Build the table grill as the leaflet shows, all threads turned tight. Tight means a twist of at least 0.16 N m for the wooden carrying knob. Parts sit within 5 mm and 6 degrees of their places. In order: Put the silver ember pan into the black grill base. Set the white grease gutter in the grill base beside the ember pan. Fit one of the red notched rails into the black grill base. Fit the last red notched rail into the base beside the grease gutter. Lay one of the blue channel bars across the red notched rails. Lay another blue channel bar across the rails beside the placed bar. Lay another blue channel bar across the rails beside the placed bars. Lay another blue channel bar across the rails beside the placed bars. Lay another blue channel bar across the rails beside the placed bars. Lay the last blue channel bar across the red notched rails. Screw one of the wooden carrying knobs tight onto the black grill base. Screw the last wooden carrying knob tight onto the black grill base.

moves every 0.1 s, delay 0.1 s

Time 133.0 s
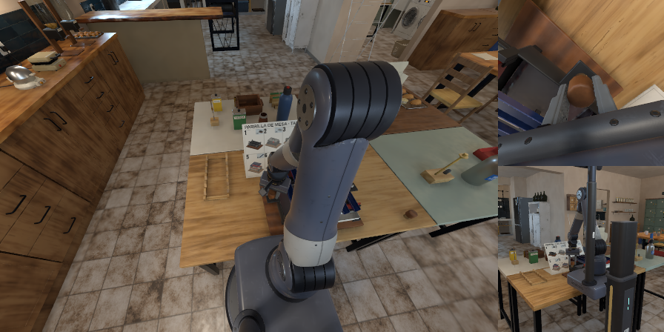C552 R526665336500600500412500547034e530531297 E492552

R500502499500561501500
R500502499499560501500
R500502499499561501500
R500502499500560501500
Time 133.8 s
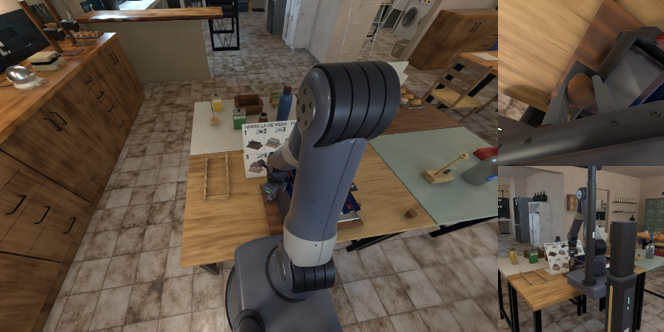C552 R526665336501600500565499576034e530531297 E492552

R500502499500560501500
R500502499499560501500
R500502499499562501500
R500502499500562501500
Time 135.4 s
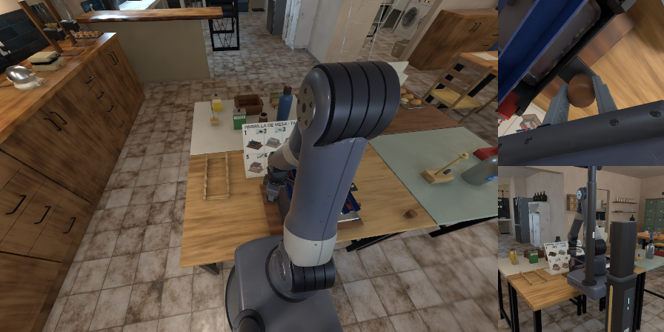C552 R526665336500600500467500406034e530531298 E492552

hold
R500500499
R500500499500496500500
R500499500500477500500
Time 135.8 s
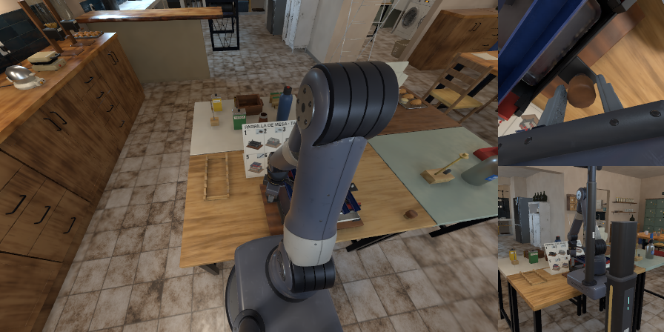C552 R526666336500600499467500406043e530531298 E492552

R500499500501456500500
R500499499501447500500
R500500499500445500500
R501500500500444500500
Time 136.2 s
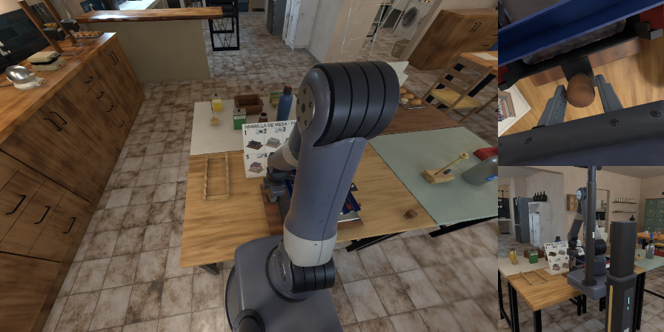C552 R526666336500600500520500402043e530531298 E492552

R501500500500444500500
R501499500500443500500
R500499500500444500500
R500500500500443500500
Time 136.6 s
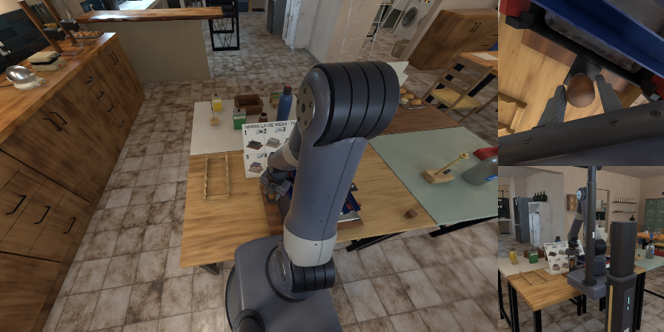C552 R526666336500600500586500449043e530531298 E492552

R500500499500445500500
R501500499501444500500
R501499500501444500500
R500499500500443499500
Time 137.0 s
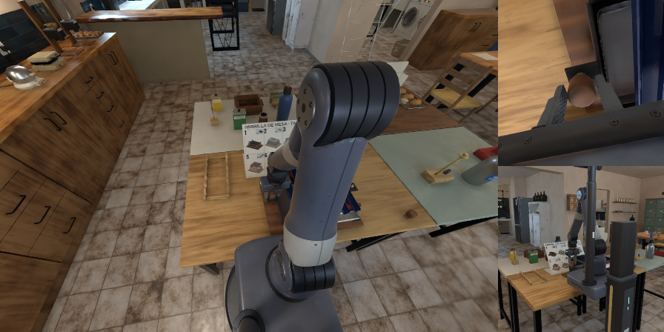C552 R526666336500600500596500530043e530531298 E492552

R500500500500444499500
R500500499500444500500
R501500499500444500500
R501500500500445500500
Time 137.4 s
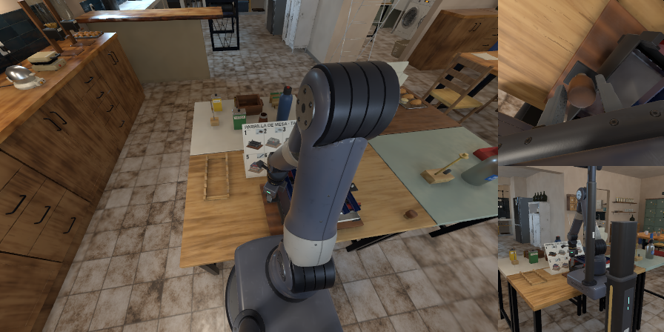C552 R526666336500600500541500591043e530531298 E492552

R501500500500443500500
R500499500501444500500
R500499500501447500460
R500500499500468500460
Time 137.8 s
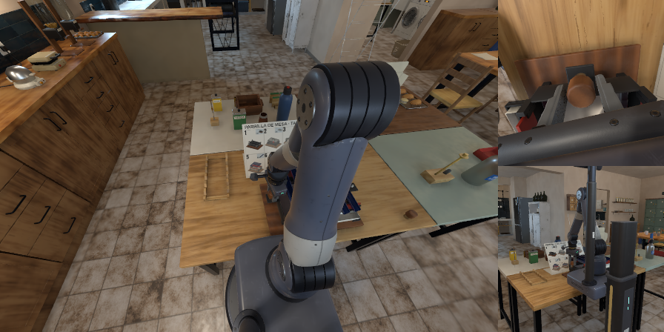C552 R526665336500600500459500591043e530531298 E492552

R501500499500488500460
R501500500500498500465
R501500500500504500500
R501500500500525500500
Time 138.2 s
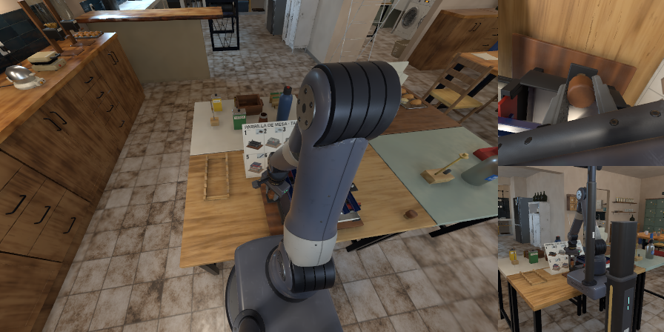C552 R526665336500600500435500576034e530531298 E492552

R501500500500547500500
R501500500500558500500
R501500500500561500500
R501500499500561500500
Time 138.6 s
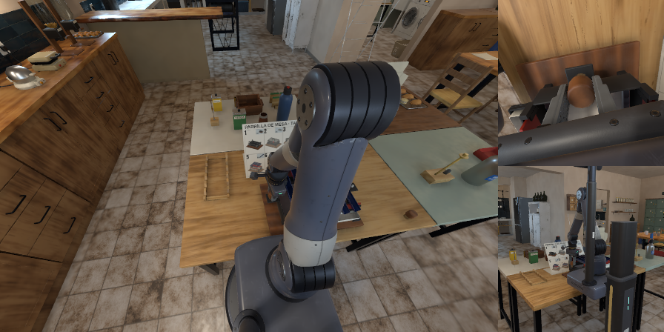C552 R526665336500600500486500599034e530531298 E492552

R501500499500559501500
R501500499500560501500
R501500499499559500500
R501500499499559500500
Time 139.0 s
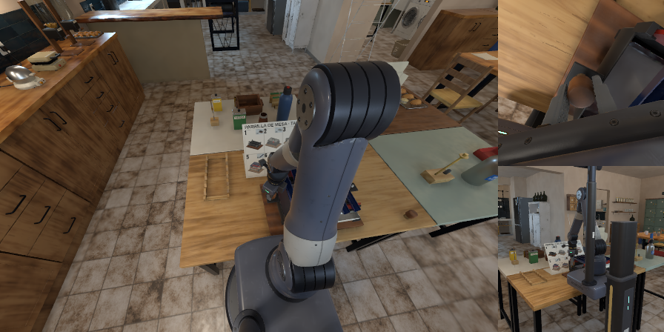C552 R526666336500600501570499572034e530531297 E492552

R501500498499560501500
R500500498500560501500
R500500498500560501500
R500501498499559501500
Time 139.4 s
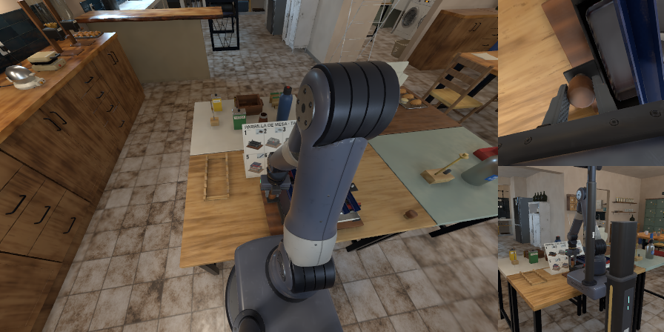C552 R526666336501600500600499491034e530531298 E492552

R500501498499560501500
R500501498500560501500
R499501498500561501500
R499501499500560501500
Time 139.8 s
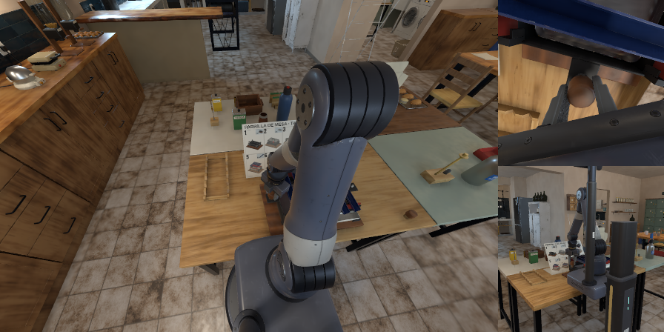C552 R526666336501600500565499424034e530531298 E492552

R499501499500560501500
R499501499500560501500
R499501499500560501500
R499501499500560501500
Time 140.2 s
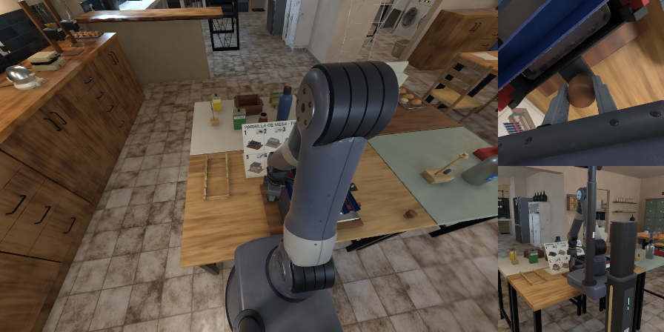C552 R526666336501600499471500404034e530531298 E492552

R499501500500556501500
R499501500500536501500
hold
R499501500500502500500
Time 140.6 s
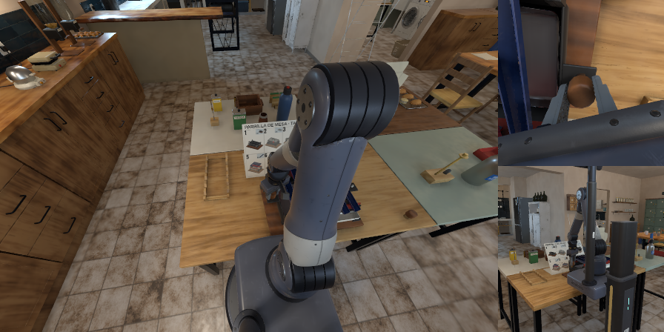C552 R526666336500600500414500449034e530531298 E492552

hold
hold
R499501500500500501510
R499501500500500501509
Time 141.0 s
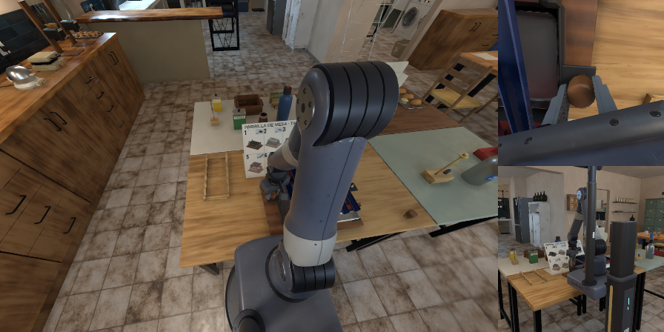C552 R526666336500600499413500451034e530531298 E492552

hold
hold
R501499500501495500500
R501499500501476500500
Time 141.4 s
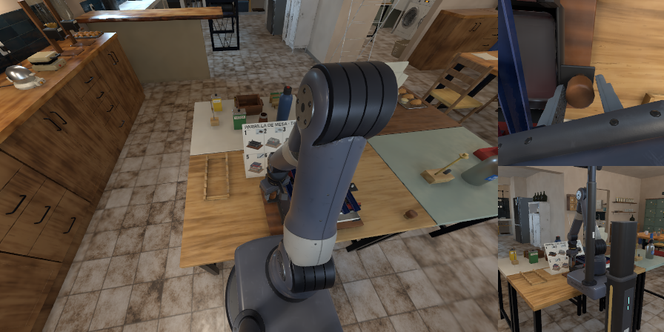C552 R526666336500600499413499451043e530531298 E492552

R501500500500455500500
R500500500500445500500
R500500500500442500500
R500499499501443500500
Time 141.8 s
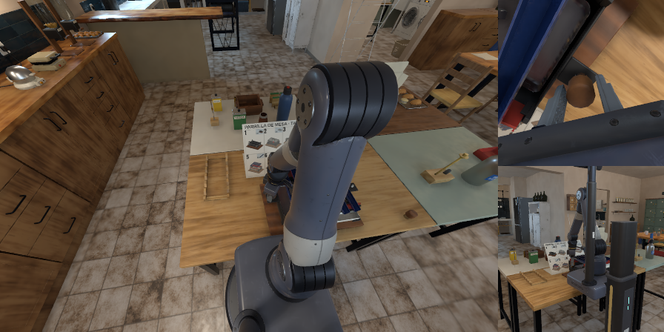C552 R526666336500600500462500408043e530531298 E492552

R501499499501443500500
R501499500500443500500
R501500500500443499500
R500500500500443500500
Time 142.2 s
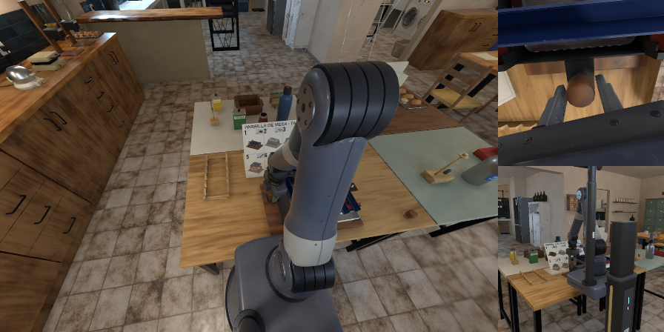C552 R526666336500600500544500410043e530531298 E492552

R500500499500442500500
R501500500500443500500
R500500500500443500500
R500499500500442500500
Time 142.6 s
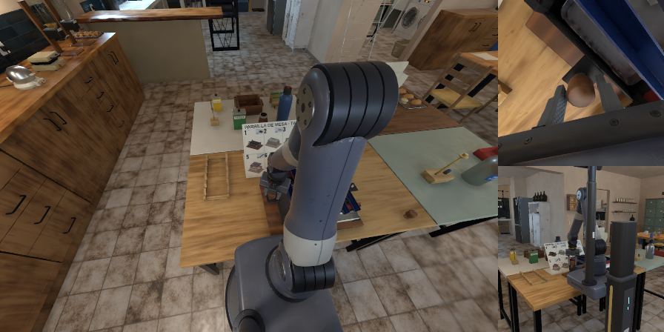C552 R526666336500600500597500475043e530531298 E492552

R500499499501442500500
R501500500501442500500
R501500500500443500500
R501500500500443500500
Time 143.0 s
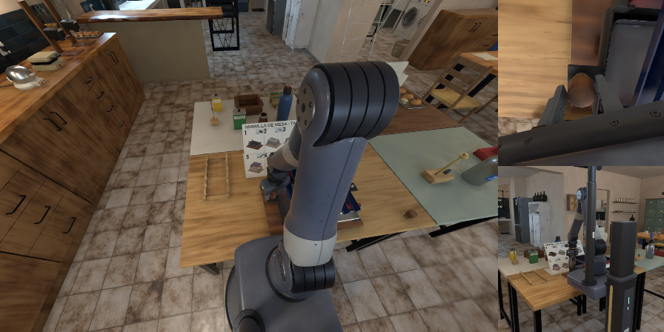C552 R526666336500600500582500557043e530531298 E492552

R500499499500442500500
R500499499501443499500
R500500500501442500500
R501500500500443500500
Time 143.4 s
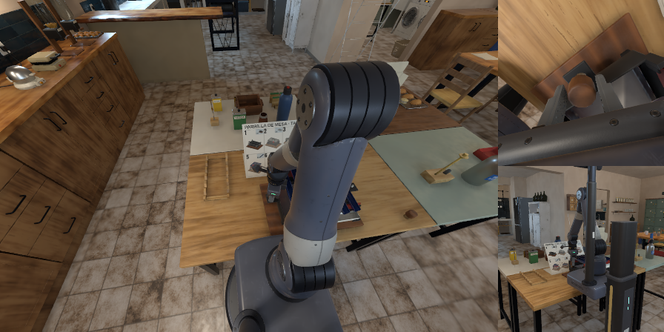C552 R526666336500600500511500599043e530531298 E492552

R501500500500447500460
R500499500500467500460
R500499500500488500460
hold
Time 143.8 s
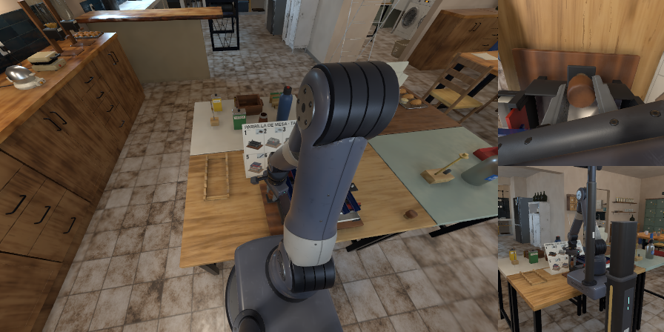C552 R526666336500600500451500587035e530531298 E492552

R500500499500504500500
R500500499500525500500
R500500499500547500500
R501500499500557500500
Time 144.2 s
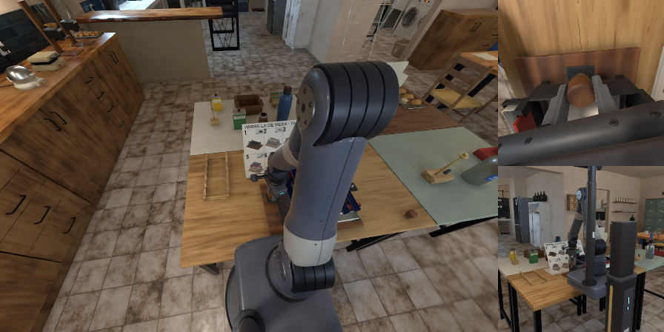C552 R526666336500600500474500597034e530531298 E492552

R501500499500560500500
R501500499500560500500
R500500499500561500500
R500500499499560500500
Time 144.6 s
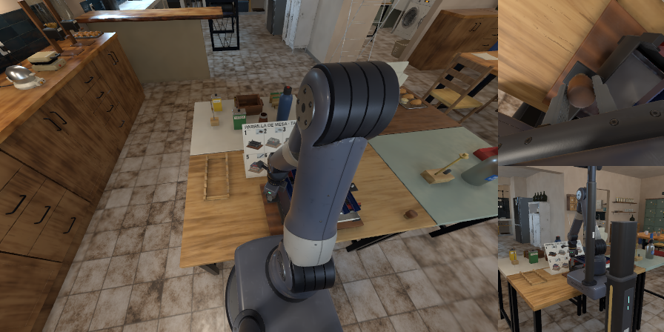C552 R526666336500600500559500581034e530531298 E492552

R500500499500559501500
R500500499500560501500
R500500499499560501500
R500500499499560501500
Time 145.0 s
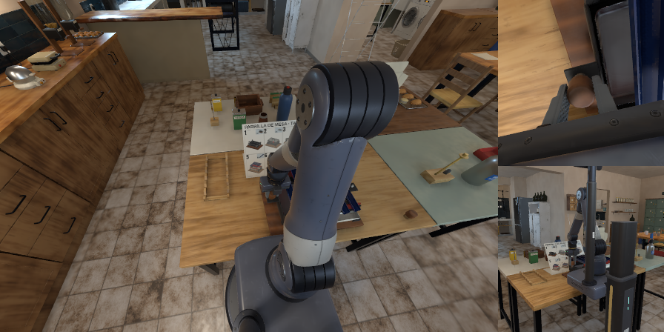C552 R526666336501600501600499506034e530531298 E492552

R500500499500560501500
R500500499500560501500
R500500499500560501500
R500500499500561501500
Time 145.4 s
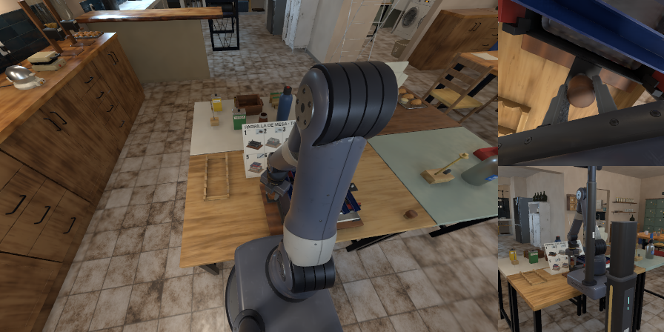C552 R526666336501600500567499426034e530531298 E492552

R500500499500560501500
R499501499500560501500
R499501499500560501500
R499501499500559501500
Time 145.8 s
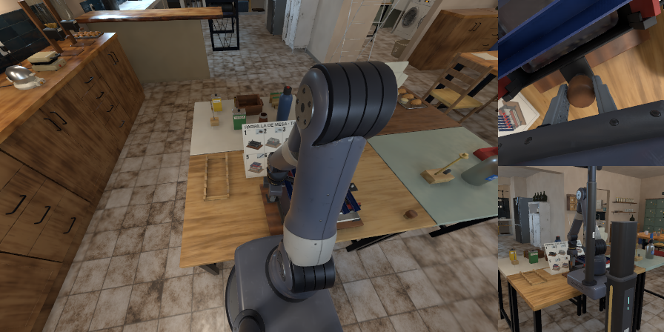C552 R526666336501600499484500401034e530531298 E492552

R500501499500559501500
R500501499500559501500
R500501500500556500500
R500501500500535500500
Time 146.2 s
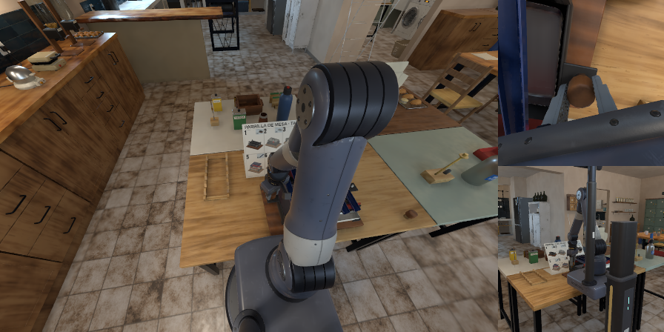C552 R526666336500600500414500449034e530531298 E492552

R500501500500513500500
hold
hold
R500501500500500500510
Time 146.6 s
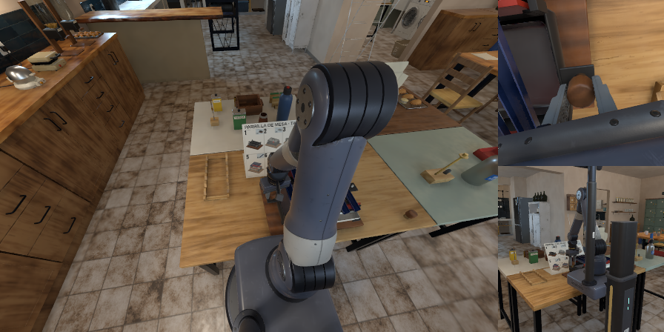C552 R526666336500600500405500468034e530531298 E492552

R500501500500500500509
hold
hold
R500499500500496500500
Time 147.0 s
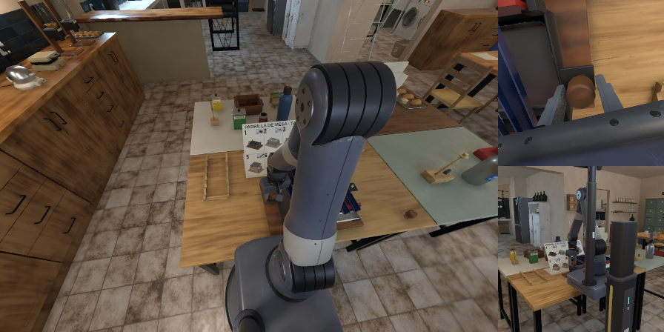C552 R526666336500600500405500469043e530531299 E492552

R500499500500476500500
R500499500500455500500
R501500499500445500500
R501500499500443500500
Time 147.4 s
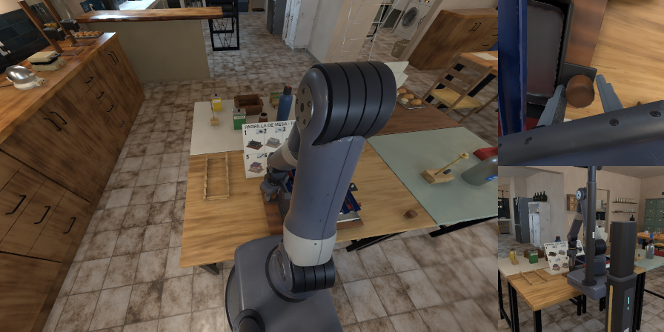C552 R526666336500600500428500430043e530531299 E492552

R501500500500443501500
R500499500500442501500
R500499500501443500500
R500500500501442500500
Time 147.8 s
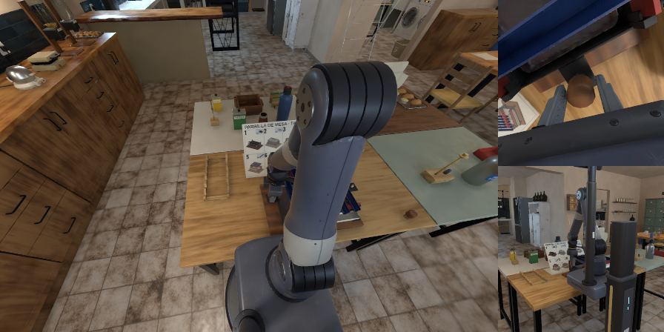C552 R526666336500600500506500400043e530531299 E492552

R501500499500443500500
R501500499500443500500
R501499500500442500500
R500499500500442500500
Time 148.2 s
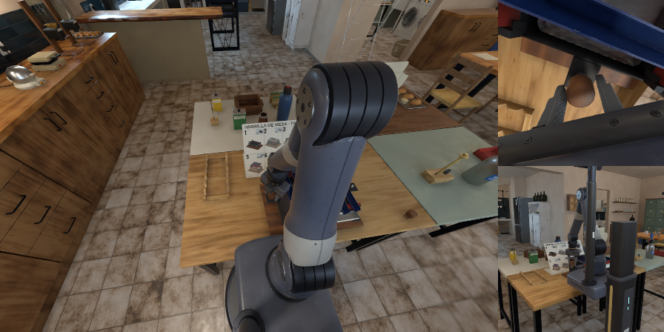C552 R526666336500600500579500439043e530531298 E492552

R500500500501443500500
R500500500501443500500
R501500500500442499500
R501499499500442499500
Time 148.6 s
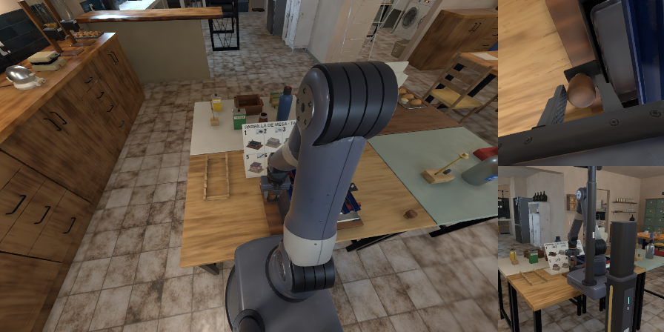C552 R526666336500600500598500520043e530531298 E492552

R500499499500444500500
R500499500500442500500
R501500500500442500500
R501500500500442500500
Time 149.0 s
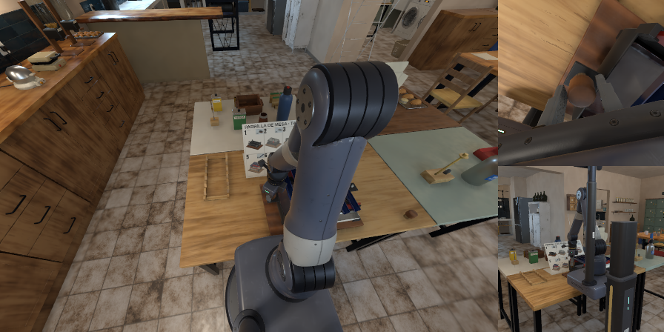C552 R526666336500600500550500587043e530531298 E492552

R500500500501442500500
R500500500501446500460
R500500499500467500460
R501499499500488500461
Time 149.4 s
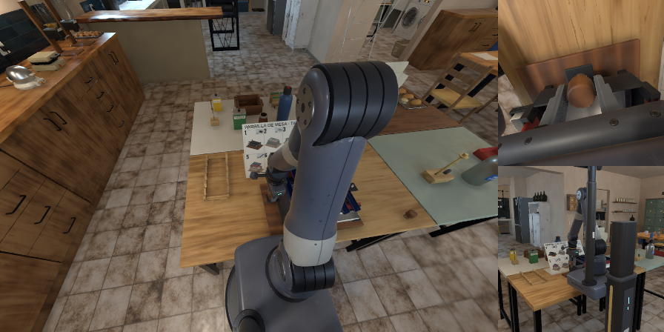C552 R526666336500600500473500596036e530531298 E492552

hold
R501499499500504500500
R501500499500523500500
R501500499500544500500
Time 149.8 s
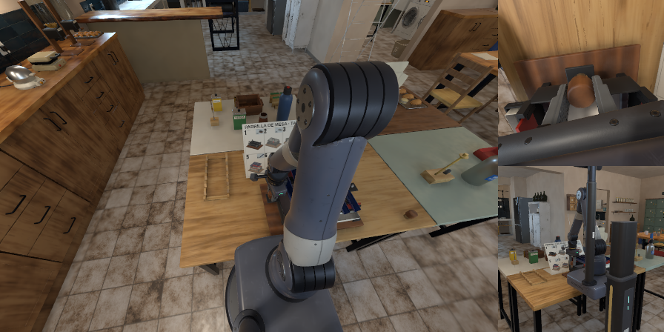C552 R526666336500600500474500597034e530531298 E492552

R501500499500553500500
R501500499499556500500
R501500499499557501500
R501500499500556501500
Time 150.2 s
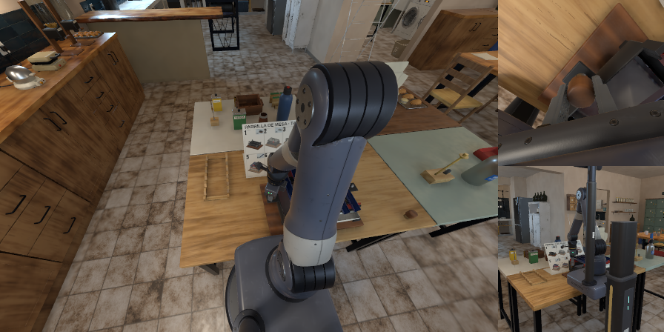C552 R526666336500600500550500587034e530531298 E492552

R500500499499555500500
R500500499499555500500
R500500499500555501500
R500500499500556501500
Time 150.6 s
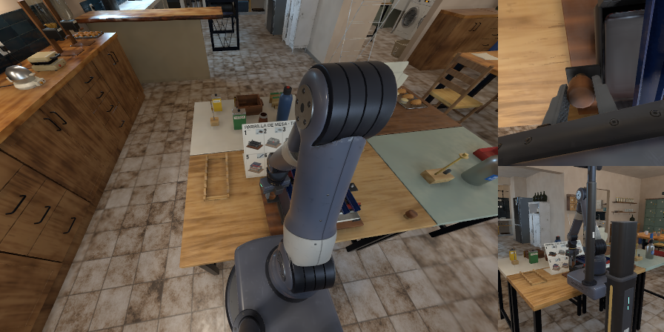C552 R526666336501600500594499533034e530531298 E492552

R500500499500556501500
R500500498500555501500
R500500499500556501500
R500500499500555501500
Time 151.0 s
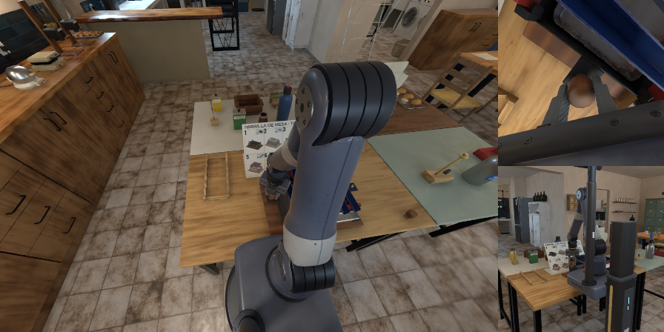C552 R526666336501600500588499453034e530531298 E492552

R500500499500554501500
R499500499500554501500
R499501499500555501500
R499501499500556501500
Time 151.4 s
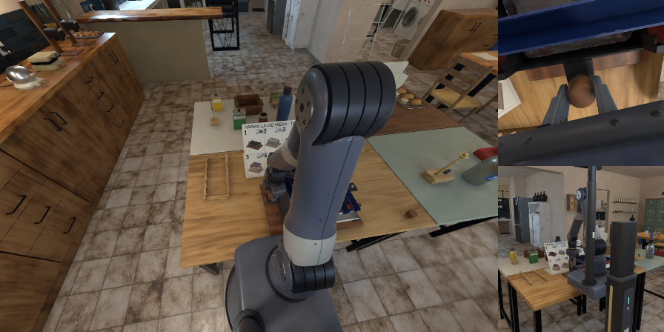C552 R526666336501600499517499401034e530531299 E492552

R499501499501557501500
R499501499501556501500
R499501499500555501500
R499501500500552501500
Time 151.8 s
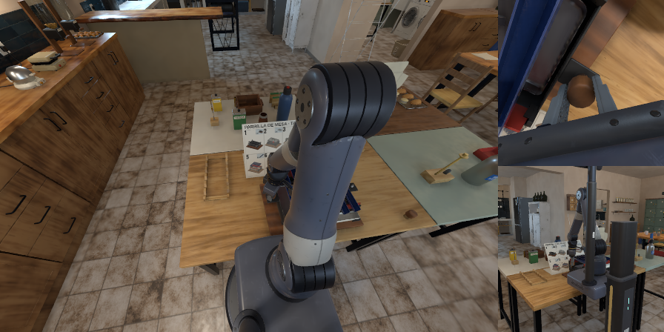C552 R526666336500600500438500421034e530531299 E492552

R500501500500533500500
hold
R500500499500503500500
hold
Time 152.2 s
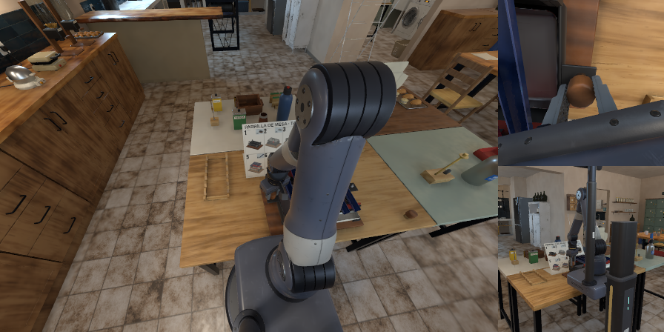C552 R526666336500600500414500450034e530531299 E492552

R500500499500502501512
hold
R500500500500501500500
hold
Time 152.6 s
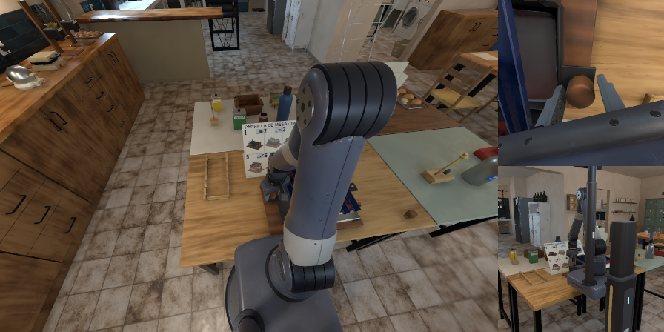C552 R526666336500600500413499451046e530531299 E492552

hold
hold
R501490500
R501479500
R503466499500499500500
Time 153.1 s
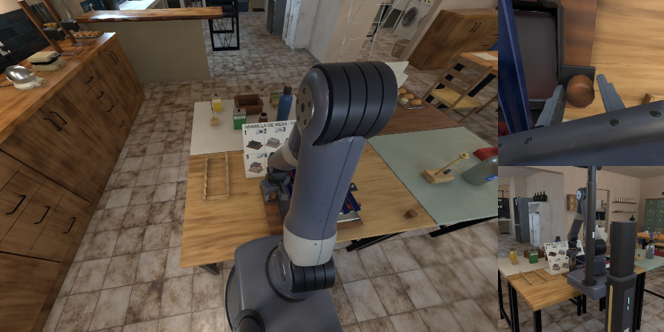C552 R526665336500600500413500451046e530531297 E492552

R509460498500496500500
R525471497500489500500
R542487498500482500503
R550497498500479500500
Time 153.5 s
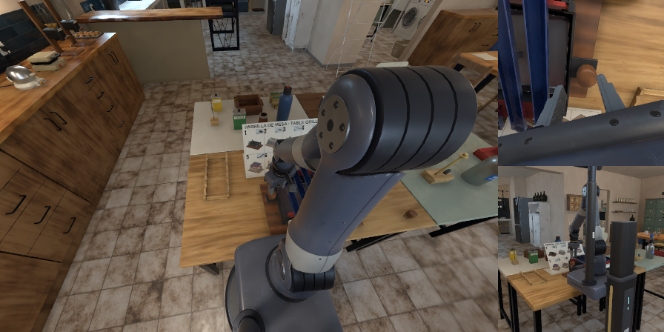C552 R531651335500600500417500444046e533526282 E492552

R552500498500478499504
R552500497500478499500
R553501497500479499500
R553501497500478499500
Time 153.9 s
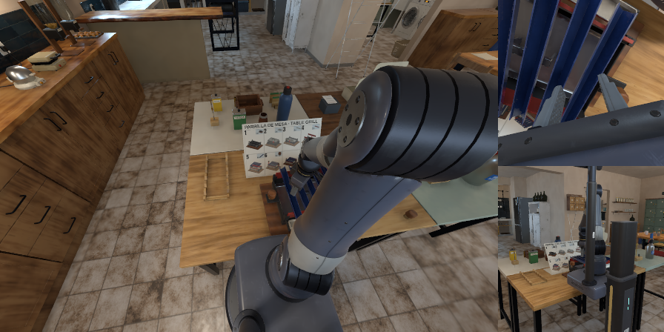C552 R553650334499600500438500421050e538526281 E492552

R552501498500478499503
R552501497500478499500
R552501497500478499500
R553500497500478499500
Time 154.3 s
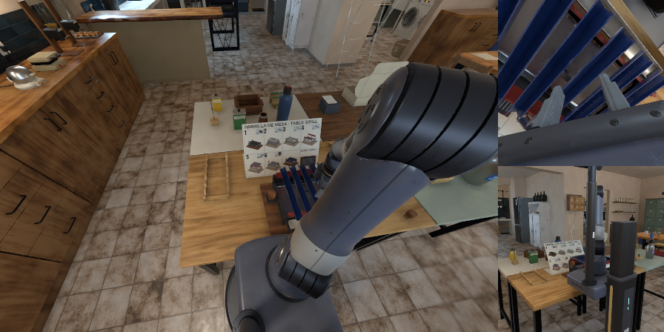C552 R575650333499600500466500406053e546528284 E492552

R552501498500478499503
R552502498500478499500
R552502497499478499500
R551504497500479499500
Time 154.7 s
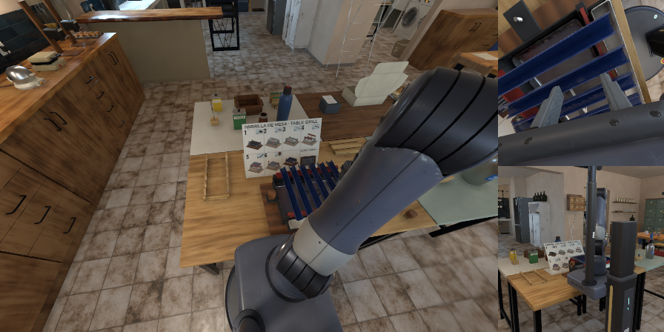C552 R597650331499600500499500400056e556531288 E492552

R552507497500479499500
R552510498500478499500
R551513498500478499500
R549516497500479499500
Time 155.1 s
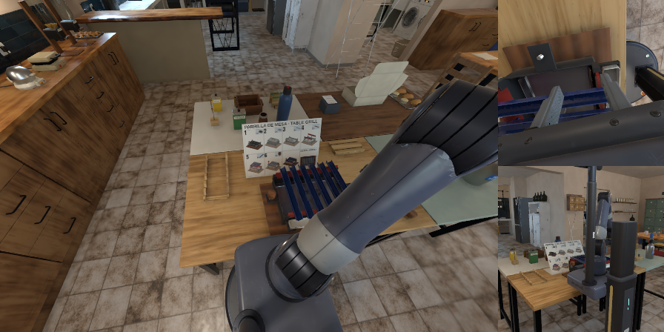C552 R620653330500600500530500405056e570537292 E492552

R550518497500479499500
R549519498500479499500
R550520498500479499500
R548520497500480499500
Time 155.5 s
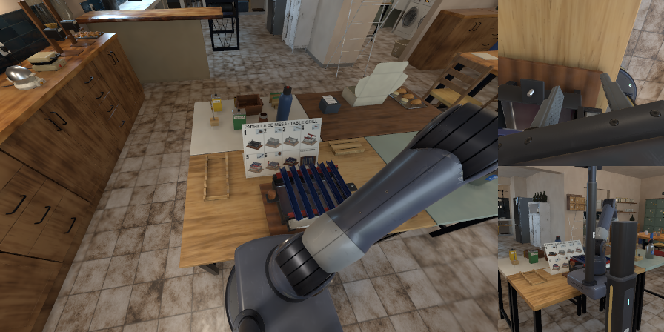C552 R641661329500600500559500419056e585547296 E492552

R548521497500479499500
R549520498500479500500
R548519498500480499500
R548520498500479499500
